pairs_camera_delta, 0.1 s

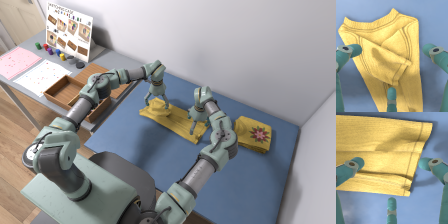R 149 68 1163, -4 59 81, 55 69 -48, 97, tips 0 -57 146, 48 28 147, -48 28 147. L -55 -61 1239, 0 61 79, 22 -77 60, 107, tips 0 62 147, 53 -31 147, -53 -31 147. Base. Camera 1016, 1 -61 -79

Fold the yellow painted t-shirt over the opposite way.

R: position x=+0 y=+2 z=-3 rotation rx=-0.4 ry=+4.7 rz=+6.1 grip=-19 thumb thumb_x=+0 thumb_y=+6 thumb_z=+0 index index_x=-7 index_y=-4 index_z=-1 middle middle_x=+7 middle_y=-4 middle_z=-1 | L: position x=+6 y=+1 z=+0 rotation rx=+0.4 ry=+1.4 rz=+2.0 grip=-8 thumb thumb_x=+0 thumb_y=-4 thumb_z=+0 index index_x=-4 index_y=+3 index_z=+0 middle middle_x=+4 middle_y=+3 middle_z=+0 | base forward=+0 left=+0 turn_left=+0.0
